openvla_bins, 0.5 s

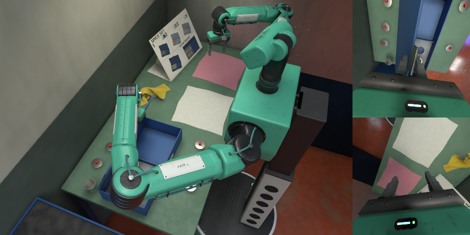R 216 -353 1496, 2 63 78, -95 25 -18, 73. L -185 39 1187, -4 61 79, 93 32 -20, 21. Base. Camera 2135, -1 -62 -78

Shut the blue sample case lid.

128 128 128 128 128 128 168 160 150 135 131 122 133 56 128 128 128
